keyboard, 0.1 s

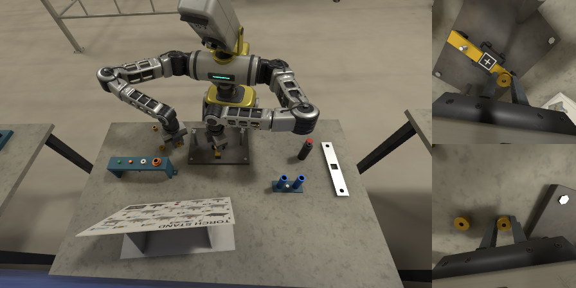R -236 785 516, 0 100 0, 89 0 46, 28. L -41 723 454, 0 100 0, 41 0 -91, 28. Base. Camera 800, -6 84 54, 100 7 0

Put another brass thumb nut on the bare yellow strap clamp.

R> x28 L> e2 x10
